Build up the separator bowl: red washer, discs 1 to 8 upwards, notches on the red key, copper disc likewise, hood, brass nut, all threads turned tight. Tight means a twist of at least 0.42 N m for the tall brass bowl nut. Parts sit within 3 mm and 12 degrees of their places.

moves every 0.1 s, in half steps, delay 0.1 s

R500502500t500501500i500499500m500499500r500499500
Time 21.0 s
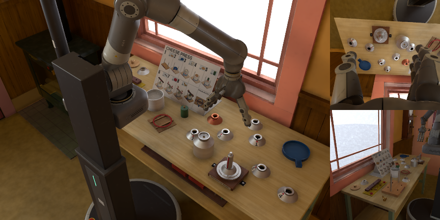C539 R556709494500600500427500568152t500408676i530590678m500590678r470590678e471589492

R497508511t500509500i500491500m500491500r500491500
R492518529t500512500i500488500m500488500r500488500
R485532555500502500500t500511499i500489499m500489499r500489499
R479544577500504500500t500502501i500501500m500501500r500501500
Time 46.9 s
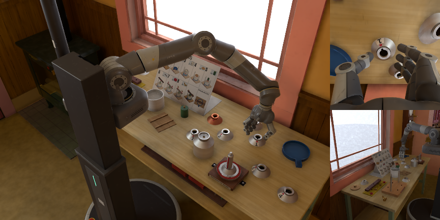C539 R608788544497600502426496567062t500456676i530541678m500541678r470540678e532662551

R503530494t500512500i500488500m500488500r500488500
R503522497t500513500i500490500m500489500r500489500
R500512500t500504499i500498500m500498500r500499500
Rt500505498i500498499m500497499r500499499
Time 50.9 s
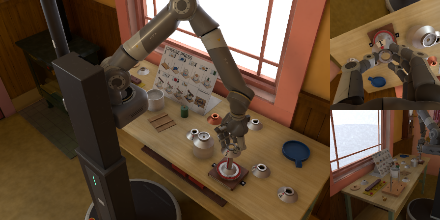C539 R563752488498600504459496591036t500471676i530519677m500531679r470520677e513613533

hold
hold
R501524499
R500548497500502500500
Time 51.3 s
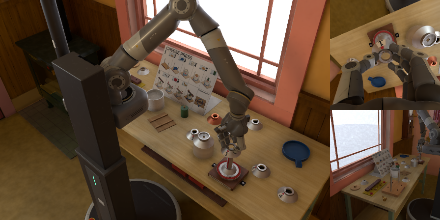C539 R562752488498600504458496591036t500471676i530519677m500531679r470520677e513613533

R500560497
R501560499500502500500
R500562500
R500566500e523532481
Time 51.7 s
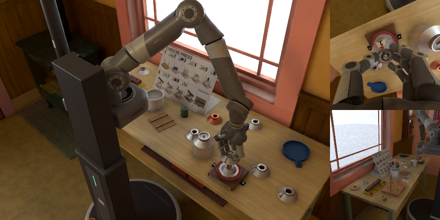C539 R563765488498600504460496591036t500471676i530519677m500531679r470520677e519620531

R500572500
R500570500
R499556501
R500538500
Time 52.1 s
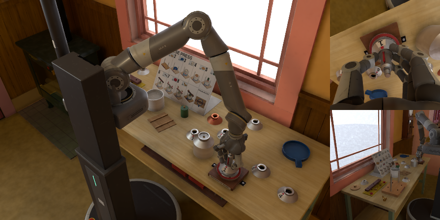C539 R563780488498600504460495591036t500471676i530519677m500531679r470520677e525630527

R500520500
hold
hold
hold
Rt500505499m500489497
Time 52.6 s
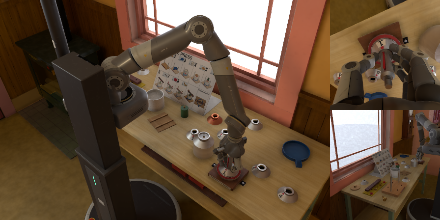C539 R563783488498600504460496591036t500471676i530519677m500531679r470520677e527633526

R500496500t500502500m500496499
R500480500t500499500i500501500m500501500r500501500
R500458500t500498500i500503500m500502500r500503500
R500428500t500497499i500504500m500503500r500504500
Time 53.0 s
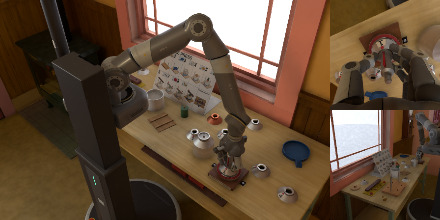C539 R563780488498600504460496592039t500470677i530520677m500532679r470521677e527632527

R498406504t500494499i500509500m500506499r500509500
R499398517t500487500i500518501m500512499r500517501
R501406537t500489500i500517501m500508499r500516501e444434533
R506450571m500504500
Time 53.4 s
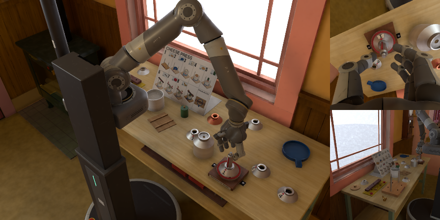C539 R563760490499600504460496591054t500462676i530532677m500540678r470533678e518619532

R507500602
R510532616
R511544615
R508548612i500501500r500501500
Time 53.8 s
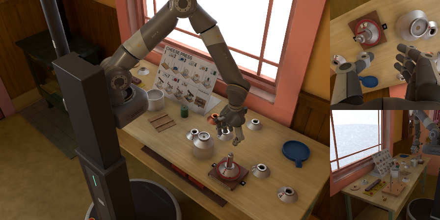C539 R565759512498600504460496592061t500457676i530540678m500541678r470540678e512616543

R508548612
R508548612e497526552
R509550609e497528549
R507554599
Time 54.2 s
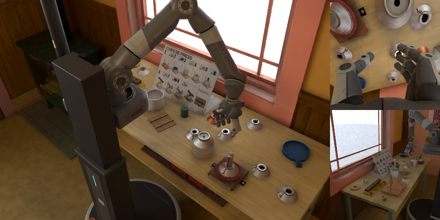C539 R566768534498600503460496592061t500457676i530540678m500541679r470541678e513622556

R505560588
R505562564
R504560540
R502548517
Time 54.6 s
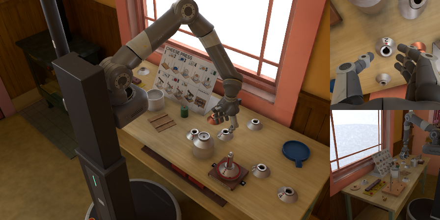C539 R568781553498600503460496592061t500457676i530541678m500541679r470541678e514633567

R500534506
R500518500
hold
hold
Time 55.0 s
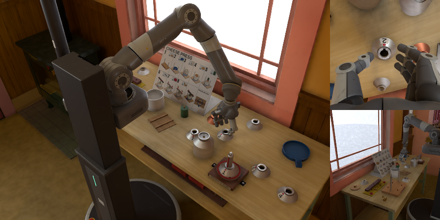C539 R568788555498600504460496592061t500457676i530541678m500541679r470541678e516639568

hold
hold
R500516500t500504500i500496500m500495499r500496500
R500528497t500512500i500488500m500487499r500488500
R500530497t500512500r500488500
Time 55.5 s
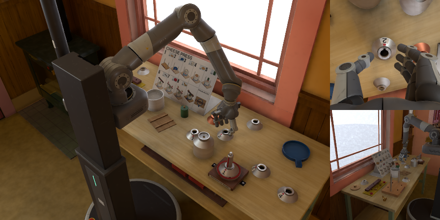C539 R568789555498600504460496592060t500457676i530540678m500541678r470540678e517639568

R500522500t500512500i500489500m500488500r500488500
R500512500t500502499i500499500m500499500r500499500
R500506500t500504499i500499500m500498500r500499500
hold
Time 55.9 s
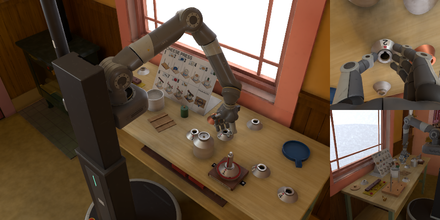C539 R568793555498600504460496591038t500468676i530528678m500530678r470528678e518643568

Rt500505499i500498499m500496499r500498499
hold
Ri500499500
hold
R499502501
R497496500
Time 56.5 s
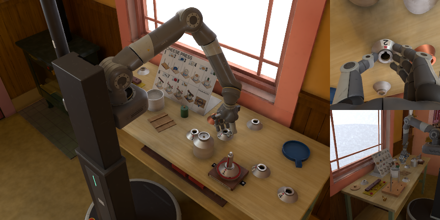C539 R568794555498600504460496591038t500469675i530528677m500531678r470527677e519643568

R499482499
R499462496i500499500m500495499r500499500e486462494
R499434482500496500500t500504499i500498500m500494499e478440485
R499416463500492500500t500505499r500498500e471428480
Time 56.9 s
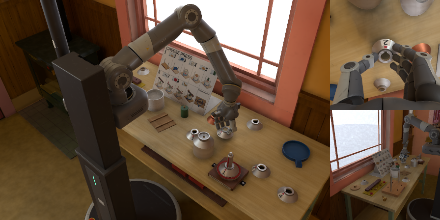C539 R568787554498600504459496591037t500470675i530527678m500531678r470527677e517639567

R495414436500488500500t500506499i500498500m500493499r500498500e476428465
R493424416500484500500t500507499r500498500e482432451
R493434401499482501500t500508498i500498499m500491498r500497500e488442443
R491442396499482501500t500508498i500497499m500490497e490450442
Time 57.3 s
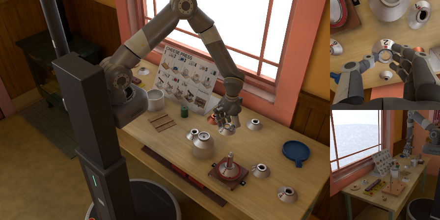C539 R567769539499600504450496587036t500471676i530525677m500531679r470525677e512624559

R491444394500482503500m500489497e490456442
R493444395501482501500r500498499
R491444394500482500500t500508498
R490448395499482501500i500499500r500499500
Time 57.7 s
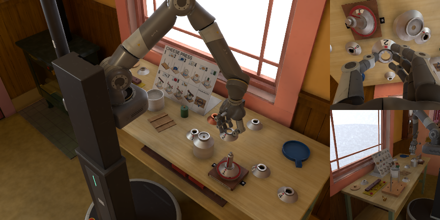C539 R565756516498600504439495579036t500472675i530523677m500531678r470522677e511614546

R493454401499484501500
R495466409500486500500
R494490423500490500500
R495514442499494501500
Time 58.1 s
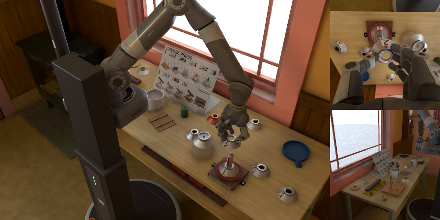C539 R563747495497600504430496571036t500472676i530522677m500531678r470522677e509609535

R497528467
R500528489
R499518499499500499500
hold
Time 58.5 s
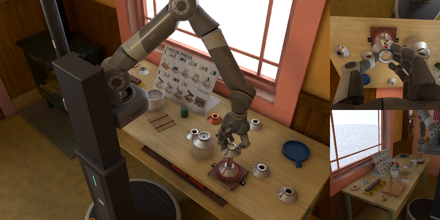C539 R563752488496600503428495570036t500472676i530522677m500531678r470522677e513612531

hold
Rm500488497r500499500
R500504500
R500524500500498500500
R501544499
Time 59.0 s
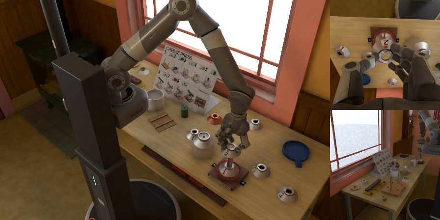C539 R563752488497600503428496570036t500472676i530522677m500531678r470521677e513613531

R503556497e522524485
R501558499
R497560500
R499560501
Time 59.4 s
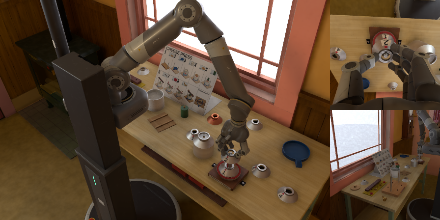C539 R563761488497600503428496569036t500472676i530522677m500531678r470521677e518619528

R501564501
R499566499
R499554499
R500536500
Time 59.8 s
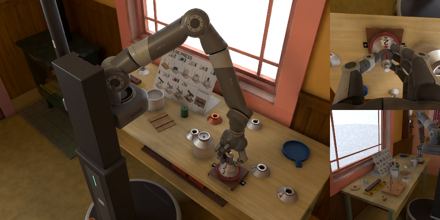C539 R563775488496600503428496569036t500472676i530522677m500531678r470521677e524628526

R501516501
R499506501
hold
hold
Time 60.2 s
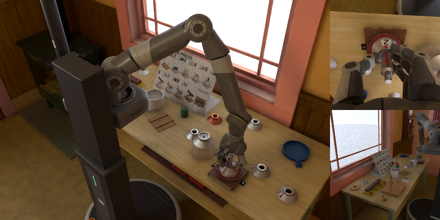C539 R563781488497600503428496569036t500472676i530522677m500531678r470521677e526631525

R500500500t500506499m500490498
R500496500t500502499m500497499
R500478500t500499500i500501500m500501500r500501500
R500454500t500498500i500502500m500502500r500503500
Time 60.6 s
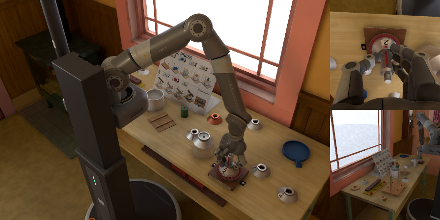C539 R563781488497600503428496569036t500472676i530522677m500531679r470521677e526631525

R500422500t500497500i500504500m500503500r500504500e461440511
R501400504500498500500t500493500i500509501m500506500r500510501
R516398526500488500500t500487500i500516501m500511500r500517501
R530414554500476503500i500514501m500507500
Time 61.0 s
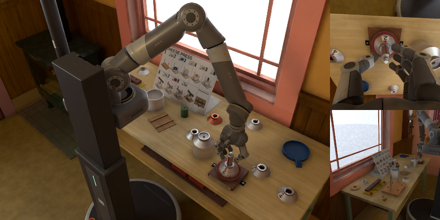C539 R563768488497600503428496569041t500469676i530525677m500533679r470524677e519620528

R548448584500460503500r500510500
R560482603500446500500i500505500r500505500
R565504611500440500500e504514540
R565514611500438500500m500500499e511524536
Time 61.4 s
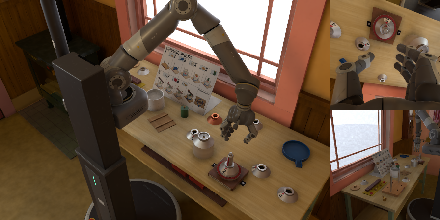C539 R571752502497600502414496551060t500458676i530539678m500541679r470539678e513615537

R564518610500438500500e514530536
R562516611500440500500e516534535
R564514613500440500500e516538532
R564516610501440499500
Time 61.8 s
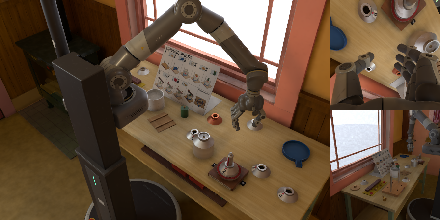C539 R587755529495600500400495500060t500457676i530541678m500541678r470541678e517622546

R564518607501440499500
R562518606501442499500e517560545
R557524600501446499500
R549532588501454499500
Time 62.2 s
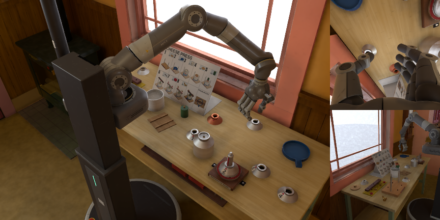C539 R601758553495600498410495456060t500457676i530541678m500541678r470541678e522635554

R537544567501468499500
R528550545500482497500
R515546525500492497500
R507536510
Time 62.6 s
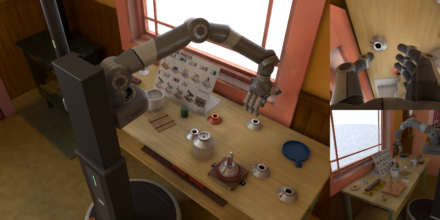C539 R610766568496600496425495434060t500457676i530541678m500541678r470541678e526651558

R503520500501500499500
hold
R500502500501500499500
hold
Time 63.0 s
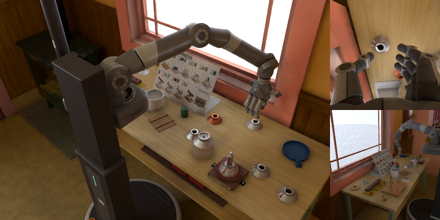C539 R611771570497600497426495433060t500457676i530541678m500541678r470541678e527655559

hold
R476498506
R447496514500502500500e468446533
R416490521500508500500e451428548
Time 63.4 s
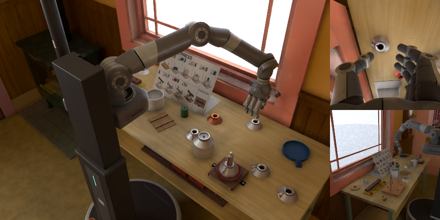C539 R610771570497600497426496433060t500457676i530541678m500541678r470541678e526653560

R394488527500514500500e440416547
R381486531500520500500e432412541
R374488532499526501500e429422538
R371488532499528501500
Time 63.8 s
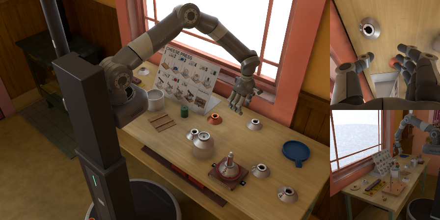C539 R587768576498600498420497440060t500457676i530541678m500541678r470541678e514636570

R371488532500530503500
R371486532500530503500
R371488532500530503500
R373488533499528501500
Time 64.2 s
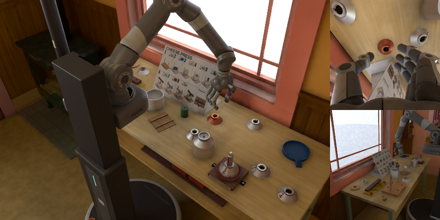C539 R559765583497600499408497460060t500457676i530541678m500541678r470541678e497621577

R373488533497528503500
R373488533500530503500e420454508
R373488533500530503500e421454500
R374488532500528503500
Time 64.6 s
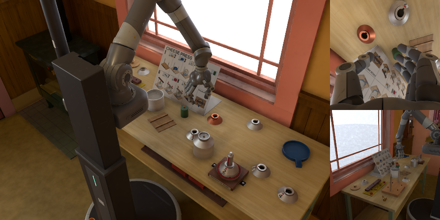C539 R531762591497600499402497482060t500457676i530541678m500541678r470541678e480611581

R373488533499528501500
R373488533499528501500
R373488533500528503500
R371490532500528503500
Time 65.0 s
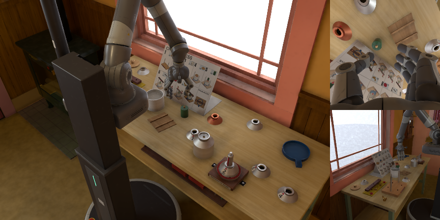C539 R503758598497600500400497504060t500457676i530541678m500541678r470541678e461604581

R374494532500528500500
R381502531500524500500
R391510527500520503500
R414522522500512503500
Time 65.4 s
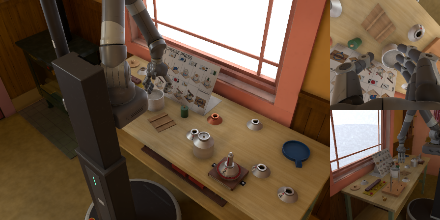C539 R478757604497600501403497522060t500457676i530541678m500541678r470541678e441600580

R434532517501506501500e478510512
R461536511e498512515
R486532505e511512515
R497520500e512506508
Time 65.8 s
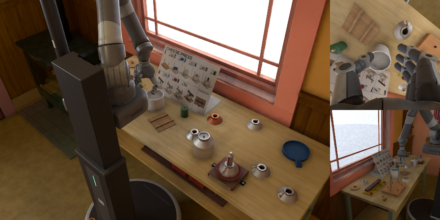C539 R460761609497600501405496531060t500457676i530541678m500541678r470541678e435603583

R501508499e506498497
Re500496494
hold
B501500500
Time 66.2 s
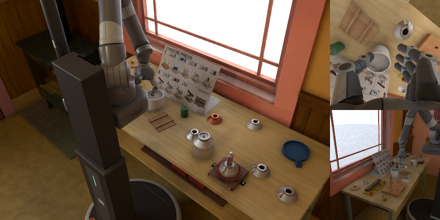C539 R459765609496600501405496531060t500457676i530541678m500541678r470541678e437604585

B510500500
B525500500
B539500500
B545500500
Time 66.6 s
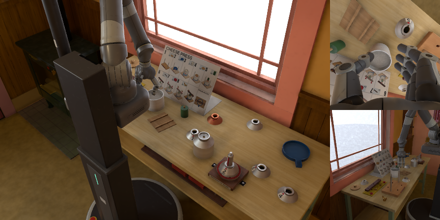C539 R462764612496600502405496530060t500457676i530541678m500541678r470541678e440604589

B542500500
B530500500
B514500500
hold
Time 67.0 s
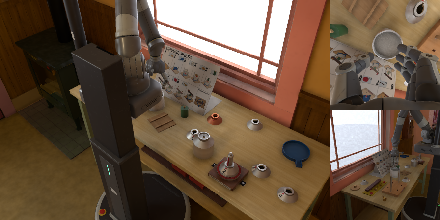C539 R475765626496600501405496531060t500457676i530541678m500541678r470541678e452604601

hold
hold
hold
hold
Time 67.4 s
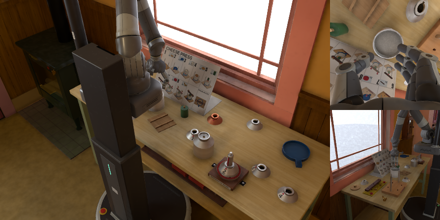C539 R475765626496600501405496531060t500457676i530541678m500541678r470541678e452604602

hold
R489506518500498500500
R479508542500494500500
R465512565500480500500
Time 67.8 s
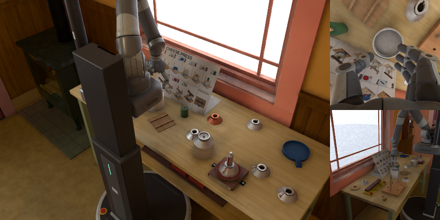C539 R474765627496600502405496530060t500457676i530541678m500541678r470541678e451605602

R456514582500466500500
R448516597500450500500
R446518607500438500500
R446518613500432500500
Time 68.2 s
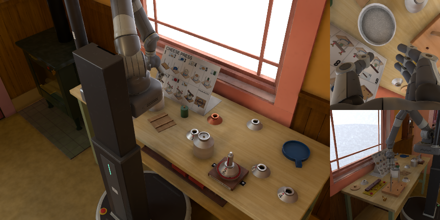C539 R465767645496600500400496506060t500457676i530541678m500541678r470541678e441612608

R450518614503432500500
R457518616503432500500e494550535
R464518618501432501500
R473516621501434501500
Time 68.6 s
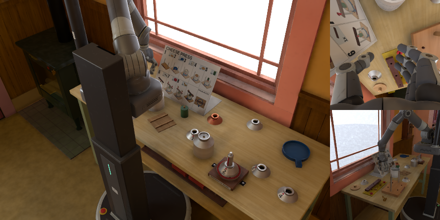C539 R454771670497600497411496455060t500457676i530541678m500541678r470541678e436624616

R476516621501434501500
R483518617503436500500
R487518610504440502500e513580534
R492520597504450502500e513584532
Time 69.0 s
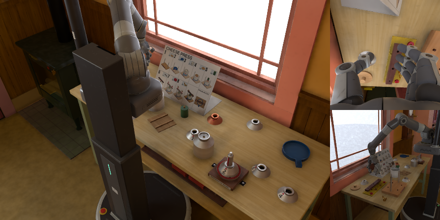C539 R449774696498600495444495417060t500457676i530541678m500541678r470541678e438641626

R493524583503458500500e517586528
R492532573503464500500e522590523
R493542563504474502500
R495548548503484503500
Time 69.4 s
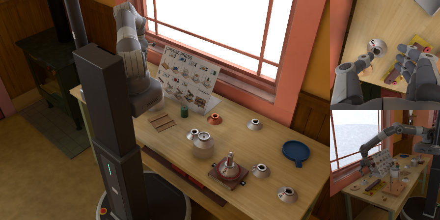C539 R448778713499600495473495404060t500457676i530541678m500541678r470541678e442663632

R498544527
R498532510503500500500
R500514503503500500500
R499504501
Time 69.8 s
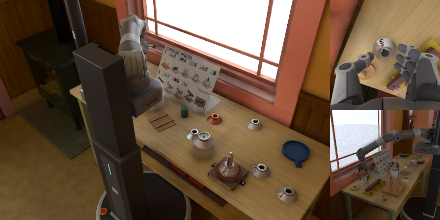C539 R447788721499600495483495402060t500457676i530541678m500541678r470541678e446680634

hold
hold
R499514499t500506500i500495500m500495500r500494500
R497528497t500512500i500489500m500488500r500488500
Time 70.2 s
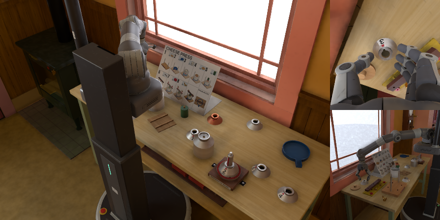C539 R447789721499600496483495401060t500457676i530541678m500541678r470541678e446680634

R499530496t500512500i500489500
R500522497t500512500i500489500m500488500r500488500
R500512500t500502500i500499500m500499500r500499500
Rt500504499i500499500m500499500r500499500
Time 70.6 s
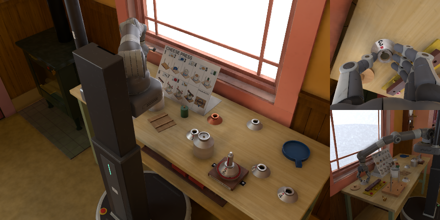C539 R446793720499600496483495402040t500467676i530531678m500531678r470530678e446683634

Rt500506497i500499499m500496498r500499499
Rt500505498m500496499r500498499
Rt500503500i500499500m500495499
Rt500502500
hold
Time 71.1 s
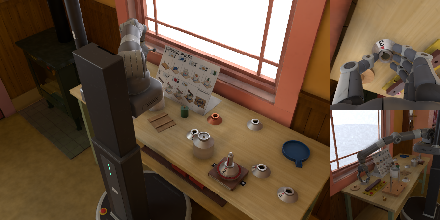C539 R446794720499600496483496401038t500470675i530528677m500532678r470527677e446684634

R500502500
R500496500
R500478500
R501452499t500504499i500499500m500494499r500499500
R505418493500504500500t500505499i500498500
